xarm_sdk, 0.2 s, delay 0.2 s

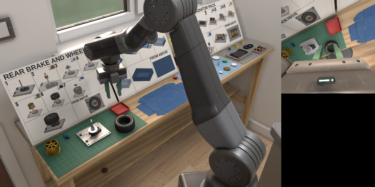R 490 338 136, -1 0 -100, 29 -96 0, 36. Camera -390 294 741, 82 -6 -57, -9 -100 -3
arm.set_servo_cartesian([489.7, 337.5, 136.1, -179.9, 0.3, 16.8])
arm.set_gripper_position(278)

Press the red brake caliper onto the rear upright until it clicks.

arm.set_servo_cartesian([560.2, 261.9, 136.6, -179.8, 0.1, 2.3])
